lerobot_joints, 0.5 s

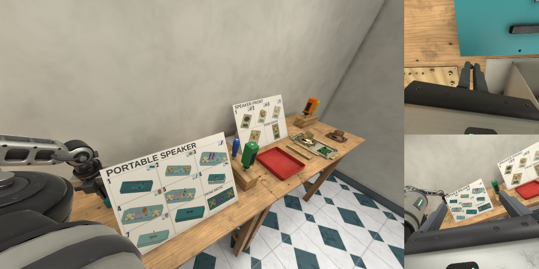R joints -25 40 59 139 -45 73 -26, 264 -243 404, 42 91 -7, 87 -42 -25, 110. L joints 60 121 -102 121 -97 51 48, 148 503 93, 0 0 -100, 73 -68 0, 8. Torso joints 468. Base. Head 34 34. Camera 113 50 559, 68 47 -56, 57 -83 0
{"right_j1.pos": -25.0, "right_j2.pos": 39.9, "right_j3.pos": 59.0, "right_j4.pos": 138.6, "right_j5.pos": -44.5, "right_j6.pos": 73.1, "right_j7.pos": -25.8, "right_grip.pos": 100, "left_j1.pos": 60.3, "left_j2.pos": 121.4, "left_j3.pos": -101.5, "left_j4.pos": 121.5, "left_j5.pos": -96.5, "left_j6.pos": 50.7, "left_j7.pos": 48.1, "left_grip.pos": 7, "t1.pos": 468.1, "forward.pos": 0.0, "left.pos": 0.0, "turn_left.pos": 0.0, "pan.pos": 34.4, "tilt.pos": 34.4}

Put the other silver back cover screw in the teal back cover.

{"right_j1.pos": -25.1, "right_j2.pos": 39.7, "right_j3.pos": 58.8, "right_j4.pos": 138.7, "right_j5.pos": -44.6, "right_j6.pos": 73.3, "right_j7.pos": -26.0, "right_grip.pos": 100, "left_j1.pos": 61.3, "left_j2.pos": 103.7, "left_j3.pos": -92.0, "left_j4.pos": 116.2, "left_j5.pos": -97.9, "left_j6.pos": 60.4, "left_j7.pos": 61.9, "left_grip.pos": 0, "t1.pos": 469.0, "forward.pos": 0.0, "left.pos": 0.0, "turn_left.pos": 0.0, "pan.pos": 34.6, "tilt.pos": 34.5}
